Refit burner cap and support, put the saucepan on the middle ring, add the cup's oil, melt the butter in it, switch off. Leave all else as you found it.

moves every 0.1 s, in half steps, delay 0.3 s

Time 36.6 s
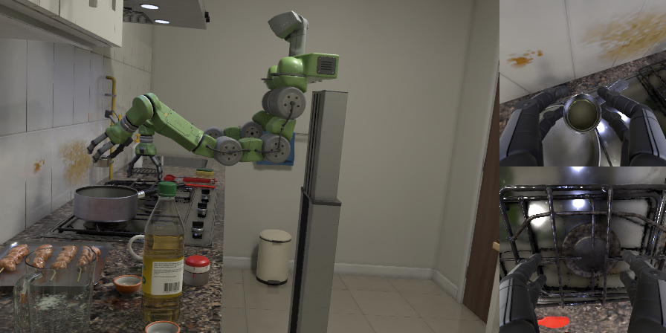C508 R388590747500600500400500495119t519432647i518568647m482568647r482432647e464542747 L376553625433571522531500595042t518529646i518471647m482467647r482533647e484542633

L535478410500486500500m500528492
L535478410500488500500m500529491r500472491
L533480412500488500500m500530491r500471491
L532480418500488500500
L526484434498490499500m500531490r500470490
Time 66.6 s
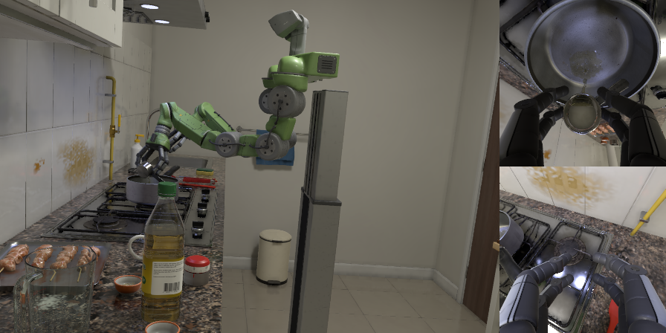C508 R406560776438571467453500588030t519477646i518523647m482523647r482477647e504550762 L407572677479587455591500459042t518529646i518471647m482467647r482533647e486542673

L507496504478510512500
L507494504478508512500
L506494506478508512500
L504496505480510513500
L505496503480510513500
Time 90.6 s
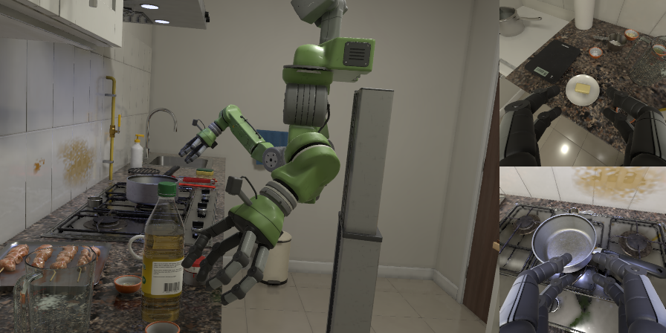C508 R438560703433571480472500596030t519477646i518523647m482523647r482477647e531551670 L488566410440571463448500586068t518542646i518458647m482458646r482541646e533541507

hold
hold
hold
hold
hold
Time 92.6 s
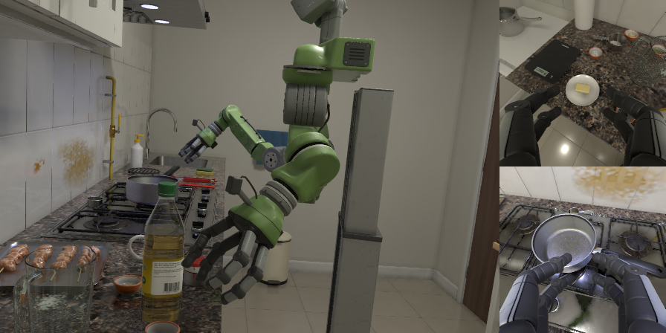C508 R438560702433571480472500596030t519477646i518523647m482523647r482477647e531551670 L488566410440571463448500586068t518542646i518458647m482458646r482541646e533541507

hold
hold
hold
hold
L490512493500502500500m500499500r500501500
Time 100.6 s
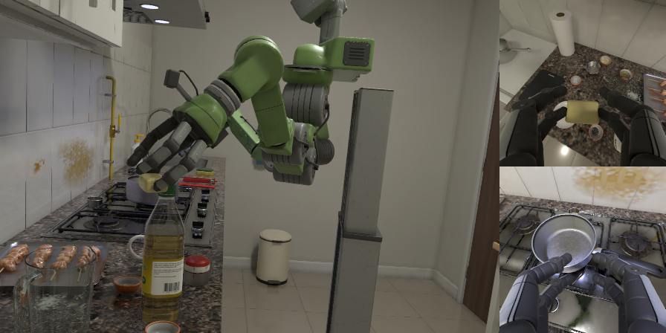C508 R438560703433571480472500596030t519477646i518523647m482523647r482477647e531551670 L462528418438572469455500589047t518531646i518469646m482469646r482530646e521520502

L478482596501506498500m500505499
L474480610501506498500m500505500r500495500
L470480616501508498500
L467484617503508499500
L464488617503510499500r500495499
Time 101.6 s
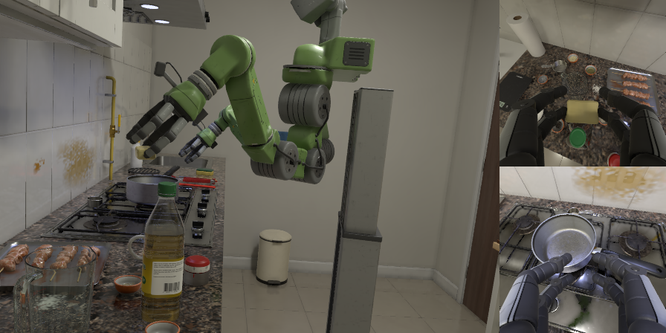C508 R438560703433571480472500596030t519477646i518523647m482523647r482477647e531551670 L447523466436572475465501594047t518531646i518469646m482469647r482530647e518533524

L441520605503518499500
L442522603502518501500
L443522602502520501500
L447522604500520500500
L452522610500520500500
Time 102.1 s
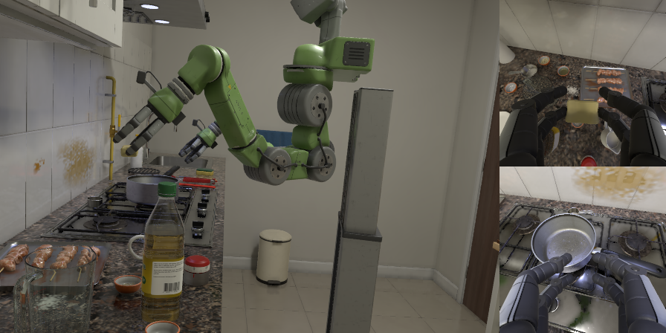C508 R438560703433571480472500596030t519477646i518523647m482523647r482477647e531551670 L430528499433573486480501598047t518531646i518469646m482469647r482531647e513539537

L458522611500522500500r500497499
L464522610501524498500
L470522612503524499500
L473524614503524499500m500503499
L476524613501524498500
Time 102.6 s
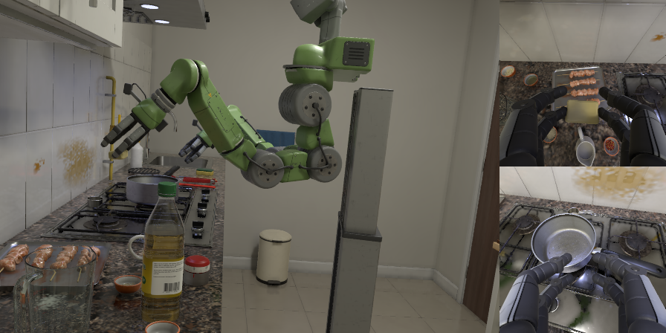C508 R438560703433571480472500596030t519477646i518523647m482523647r482477647e531551670 L416534529433574499500501600047t518531646i518469646m482469647r482531647e511543545

L478522615500524500500
L478522615501524498500
L480522616501524498500
L482522615501524498500
L487520616499524497500
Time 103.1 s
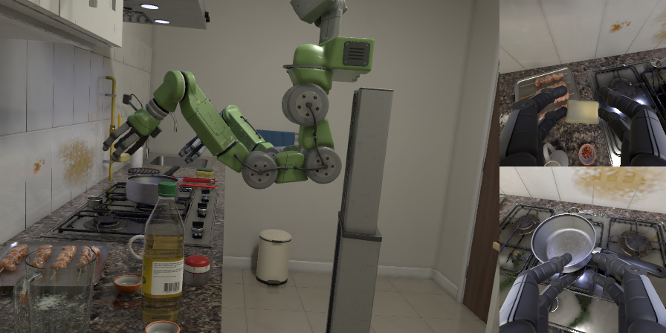C508 R438560703433571480472500596030t519477646i518523647m482523647r482477647e531551670 L409541561435575514522501598047t518531646i518469646m482469646r482531646e508545553

L491518616499522497500
L495518618499520497500
L497518618499520497500
L502518618498518496500m500503499
L505518618498518496500
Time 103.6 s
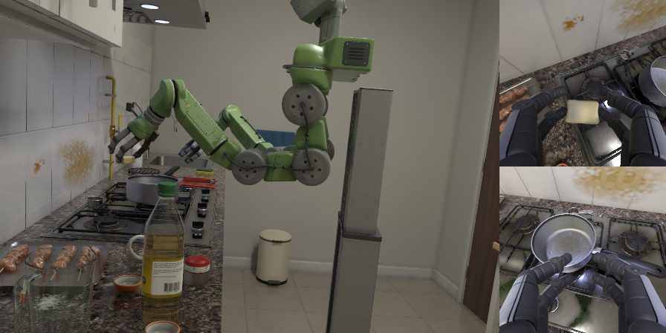C508 R438560703433571480472500596030t519477646i518523647m482523647r482477647e531551670 L406547590441577525540501592047t518531646i518469646m482469646r482531646e504544560

L505516618498518496500
L505514618497516493500
L506514619497516493500m500502500
L506516619498516496500
L505516618498518496500
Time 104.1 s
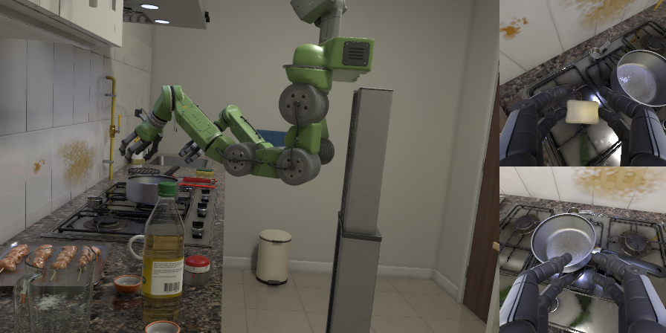C508 R438560703433571480472500596030t519477646i518523647m482523647r482477647e531551670 L406553627451581532556502583047t518531646i518469646m482469646r482531646e497539575

L505516618498518496500m500503500r500497500
L506514616498516496500
L505516613499516494500r500498500
L503516612499516494500
L503524595498514496500
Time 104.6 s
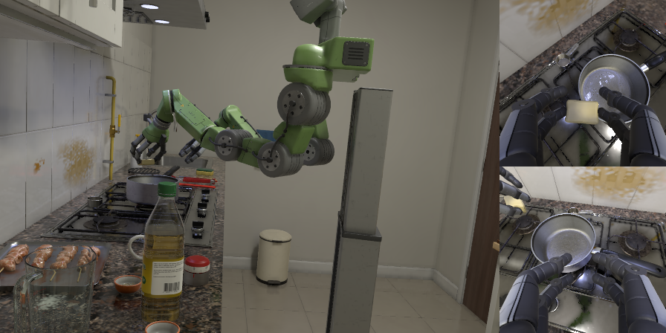C508 R438560703433571480472500596030t519477646i518523647m482523647r482477647e531551670 L407557657459584535567502574047t518531646i518469646m482468647r482531647e491533588

L504534567498510499500
L503542535500506500500
L501544510
L498534496
hold
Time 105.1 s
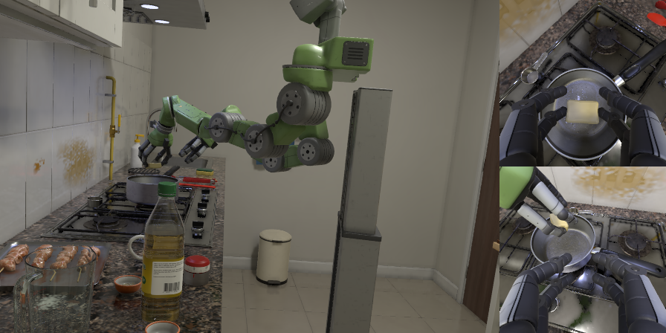C508 R438560703433571480472500596030t519477646i518523647m482523647r482477647e532551669 L409567684468587537576501565047t518531646i518469646m482469647r482531647e484521606

hold
L502498497
hold
Lr500498499
hold
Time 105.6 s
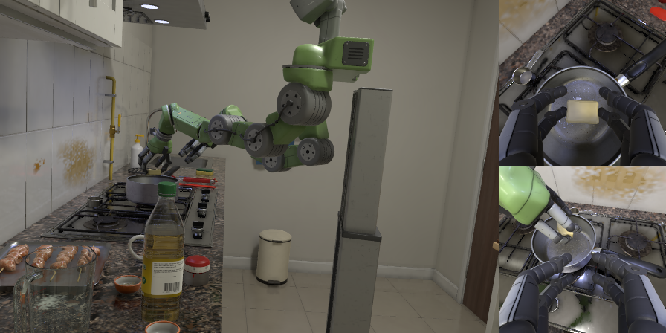C508 R438560703433571480472500596030t519477646i518523647m482523647r482477647e532551669 L408571684467587538576501565047t518531646i518469646m482469647r482531647e484523606

hold
L502510497
L502532497
L502548497r500498500
L502556497
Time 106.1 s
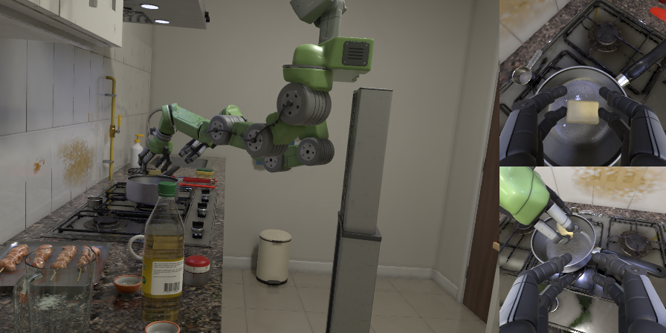C508 R438560703433571480472500596030t519477646i518523647m482523647r482477647e532551669 L408572684467587538576500565047t518531646i518469646m482469647r482531646e484523606

L502556497
L503554495
L502542497
L504530498
L504522498r500497500
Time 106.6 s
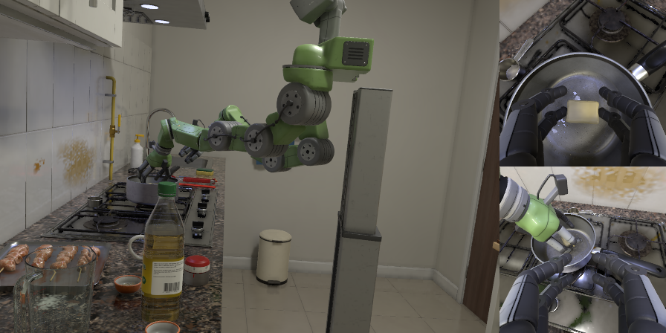C508 R438560703433571480472500596030t519477646i518523647m482523647r482477647e531551669 L408587684467587537576501565047t518531646i518469646m482469647r482532646e484528606

L505522496t500501500i500499500m500501499r500498500
L502514497t500506500i500493500m500495500r500505500
Lt500509500i500491500m500491500r500509500
Lm500491500r500509500
Lr500505500
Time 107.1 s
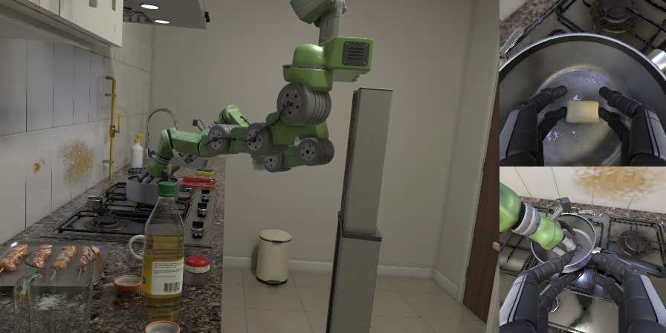C508 R438560703433571480472500596030t519477646i518523647m482523647r482477647e532551669 L408594684467587537576501565048t518532646i518468646m482469646r482532647e484530606

Lm500498500
hold
hold
hold
hold
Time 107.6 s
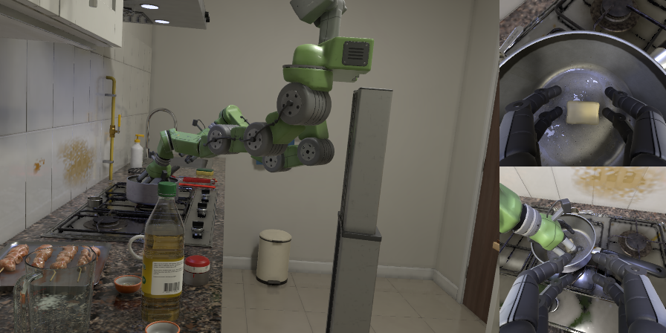C508 R438560703433571480472500596030t519477646i518523647m482523647r482477647e532551669 L408595684467587538576501565064t518540646i518460646m482460646r482540647e484530606

L503498495
L503498492
hold
hold
hold
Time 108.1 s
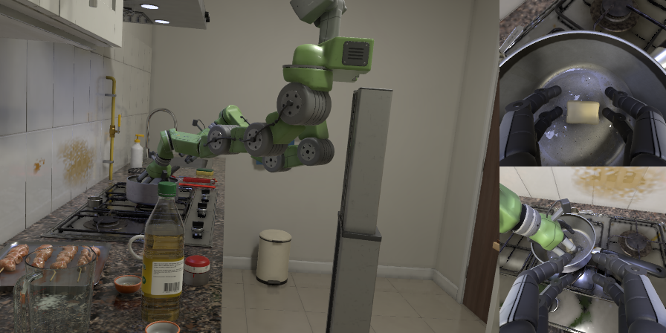C508 R438560703433571480472500596030t519477646i518523647m482523647r482477647e531551669 L408595684467587538576501565065t518540646i518460646m482460646r482540647e484531606

hold
hold
hold
hold
hold
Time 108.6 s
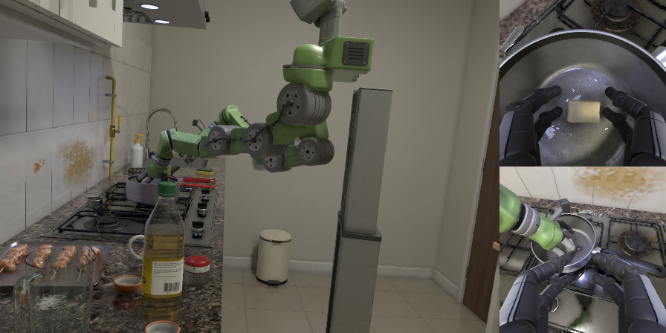C508 R438560703433571480472500596030t519477646i518523647m482523647r482477647e531551669 L408595683467587538576500565065t518540646i518460646m482460646r482540647e484531606

hold
hold
hold
hold
hold
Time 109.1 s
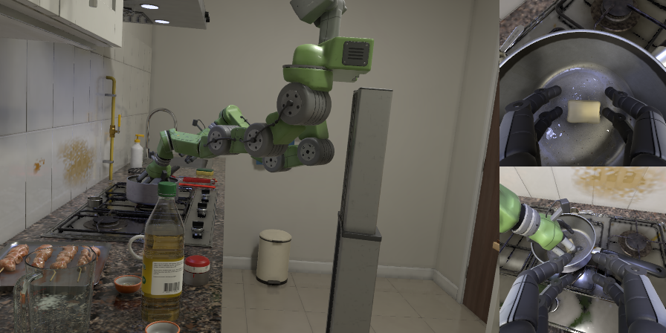C508 R438560703433571480472500596030t519477646i518523647m482523647r482477647e531551669 L408595683467587538576500565065t518540646i518460646m482460646r482540647e484531606

hold
hold
hold
hold
hold
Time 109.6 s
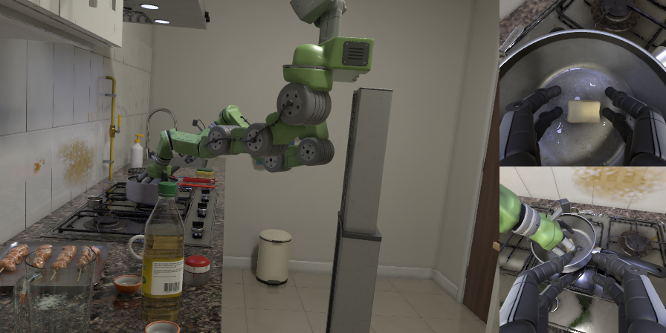C508 R438560703433571480472500596030t519477646i518523647m482523647r482477647e531551669 L408595683467587538576500565065t518540646i518460646m482460646r482540647e484531606

hold
hold
hold
hold
hold
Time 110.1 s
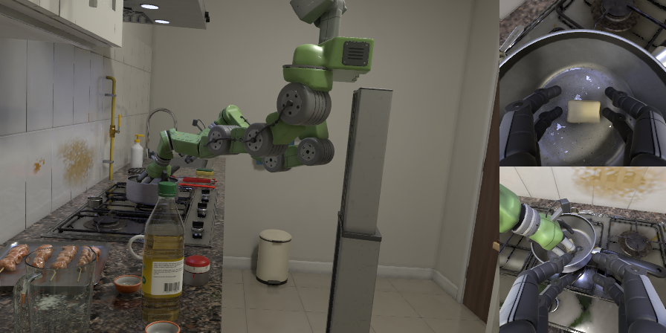C508 R438560703433571480472500596030t519477646i518523647m482523647r482477647e531551669 L408595683467587538576500565065t518540646i518460646m482460646r482540647e484531606

hold
hold
hold
hold
hold
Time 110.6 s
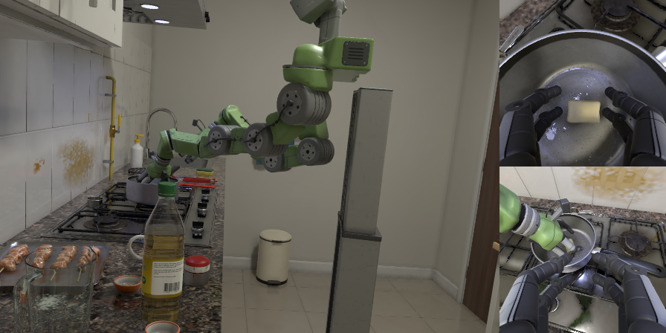C508 R438560703433571480472500596030t519477646i518523647m482523647r482477647e531551669 L408595683467587538576500565065t518540646i518460646m482460646r482540647e484531606

hold
hold
hold
hold
hold
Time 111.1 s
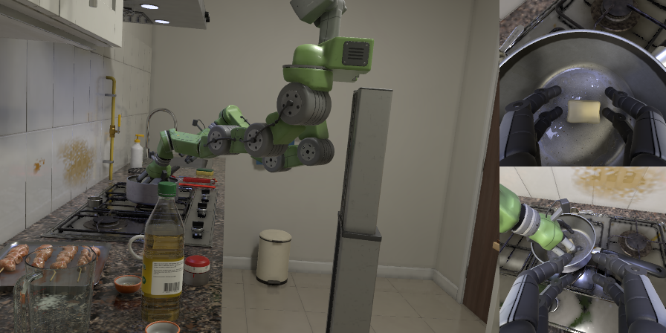C508 R438560703433571480472500596030t519477646i518523647m482523647r482477647e531551669 L408595683467587538576500565065t518540646i518460646m482460646r482540647e484531606

hold
hold
hold
hold
hold
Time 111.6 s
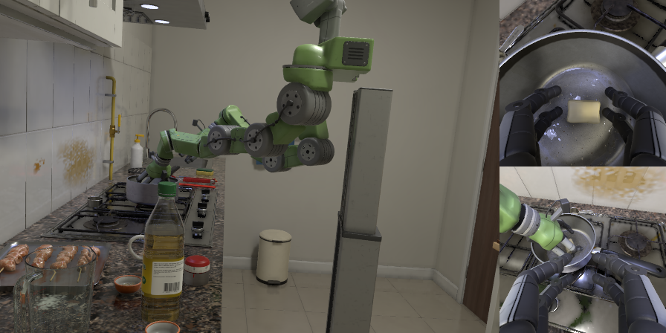C508 R438560703433571480472500596030t519477646i518523647m482523647r482477647e531551669 L408595683467587538576500565065t518540646i518460646m482460646r482540647e484531606

L502470497
L502442497
L502426497
L505422496
L505416492
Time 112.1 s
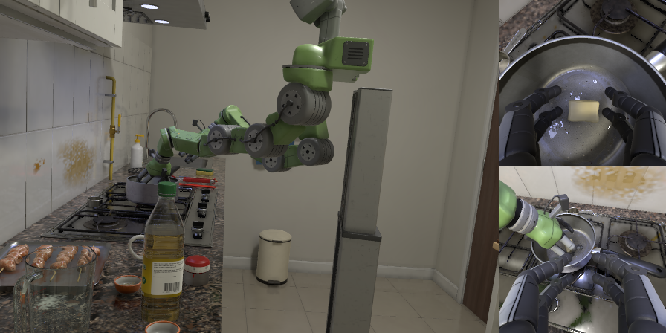C508 R438560703433571480472500596030t519477646i518523647m482523647r482477647e531551669 L408590683467587538576500565065t518540646i518460646m482460646r482540647e484530605

R503500495t500502500i500498500m500498500r500502500 L505418484502500501500
R509506489503502492500t500503499i500495499m500495499r500505499 L507424467505500503500
R516514482504504483500t500510497i500486495m500486495r500514495 L511430447507502504500e515520462
R526520471505506477500t500501499i500497499m500497499r500502499 L514442423510502507500
R532528469507508471500t500506499i500491498m500491498r500508498 L517454404512502508500
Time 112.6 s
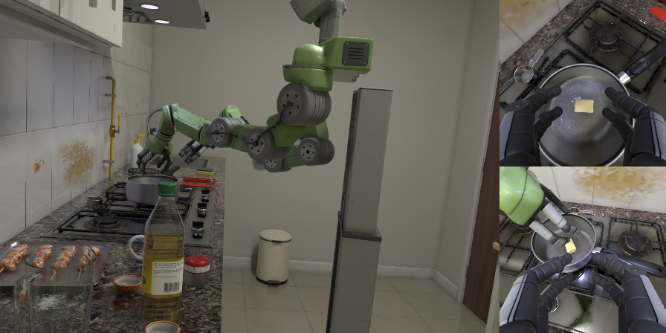C508 R439561703434573481473500596027t519478646i518521646m482521646r482479646e532551669 L409568680466585539576500565065t518540646i518460646m482460646r482540647e486525602

R535530465506508468500t500496502i500507503m500507503r500493503 L521464394512504510500
R535532465507510467500i500506502e499494483 L520468392512504510500
R535534468507510467500e495500485 L519472393512502510500
R532536469507508467500e494498487 L520472396512502510500
R531540470505508467500r500499500e494496487 L519474400511504509500
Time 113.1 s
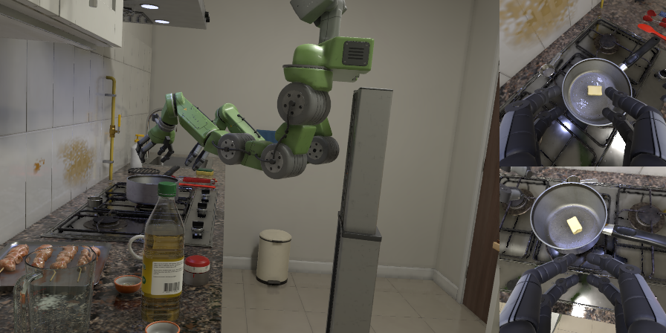C508 R447569695454588490480501598020t519481646i518517646m482517646r482482646e533549664 L413555656460577549578500563065t518540646i518460646m482460646r482540647e496538583

R532544469505510467500e498488484 L515476407512504508500e519514467
R531554468505510467500 L513482429508502505500e521520464
R528564468505510467500 L510488452507500504500
R524572475504510472500 L505496474
R518572480501508479500 L501498491
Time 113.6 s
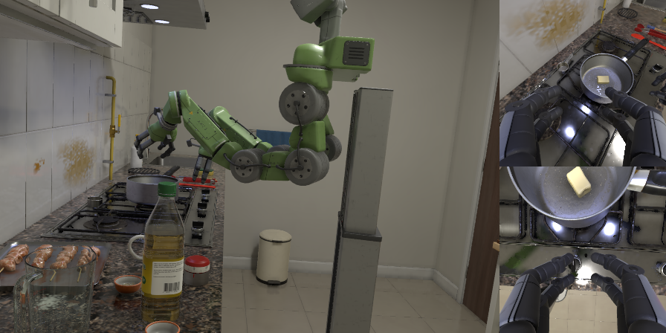C508 R456582687483599497490501599024t519480646i518520646m482520647r482479647e533548660 L417547631455568558579500561065t518540646i518460646m482460646r482540647e505546568

R511562490500504488500
R505548496501502496500
R504534498
R504524498
R501512498
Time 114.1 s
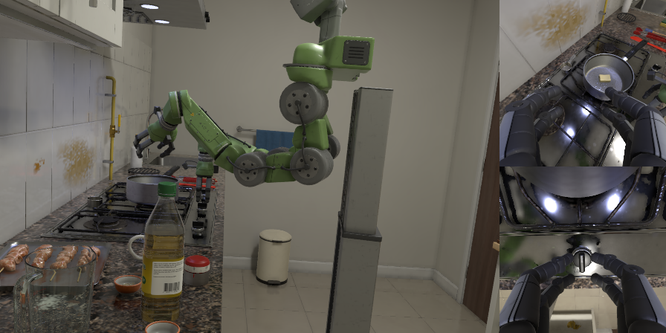C508 R461599683500600500496500600024t519480646i518520646m482520647r482479647e532551658 L418547628455567559579500561065t518540646i518460646m482460646r482540647e507546566

R501504498
hold
hold
hold
R503498499
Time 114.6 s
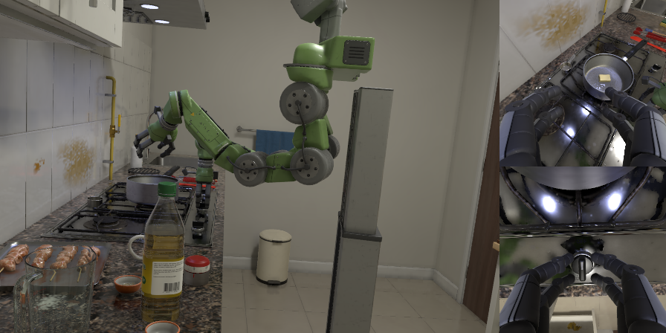C508 R461603682500600500496500600024t519480646i518520646m482520647r482479647e533553658 L418547628455567559579500561065t518540646i518460646m482460646r482540647e507546566

L503498499
hold
hold
hold
hold
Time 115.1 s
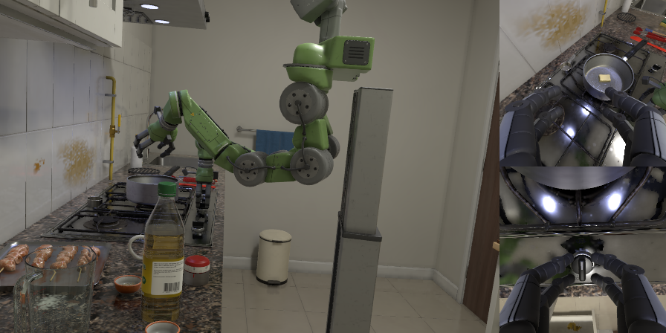C508 R461603683500600500496500600024t519480646i518520646m482520647r482479647e533553658 L418547629455567559579500561065t518540646i518460646m482460646r482540647e506546566

L503500499
hold
hold
R499498497 L501498498
R499498494t500503500i500498500m500497500r500503500
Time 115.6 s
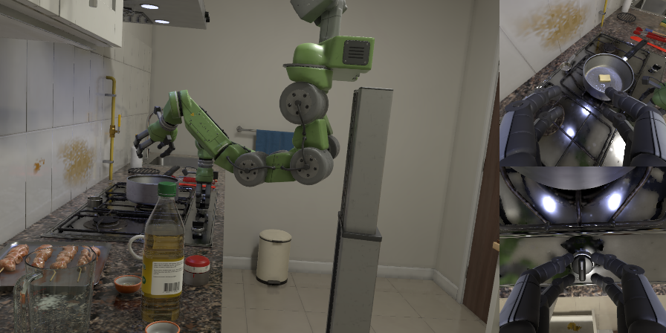C508 R461603683500600500496500600024t519480646i518520646m482520647r482479647e533553658 L418547629455567559579500561065t518540646i518460646m482460646r482540647e507546566

Rt500505500i500496500m500495500r500505500
R501498498i500496500m500495500
Rt500505500i500496500m500495500r500505500
Rt500505500i500496500m500495500r500505500
Rt500505500i500496500m500495500r500505500
